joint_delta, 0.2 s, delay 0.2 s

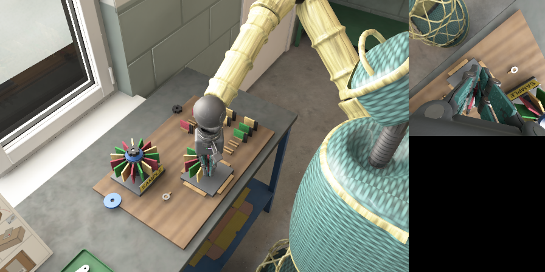R joints 131 17 71 125 -59 -65 -32, 462 103 162, 0 0 -100, 80 60 0, 6. Torso joints 448. Camera 59 681 1046, 40 -56 -73, -81 -59 0

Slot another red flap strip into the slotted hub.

R496495498497503504504494
